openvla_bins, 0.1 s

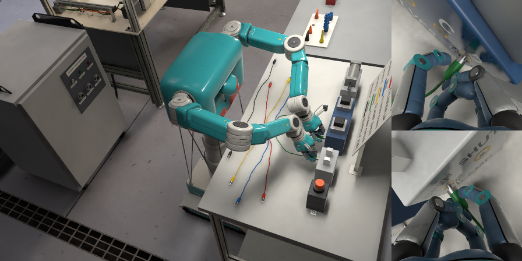R 512 113 1623, 62 66 43, -67 15 73, 0, tips 0 15 99, 12 0 125, 0 -15 77, -11 0 125. L 564 26 1686, 61 65 45, 69 -17 -70, 0, tips 0 -15 99, 19 0 123, 0 15 77, -20 0 123. Base. Camera 1437, -16 -64 -75

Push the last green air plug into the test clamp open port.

128 128 128 128 128 128 0 128 128 128 128 128 128 128 128 128 128 128 128 128 128 128 128 128 128 0 128 128 128 128 128 128 128 128 128 128 128 128 128 128 128
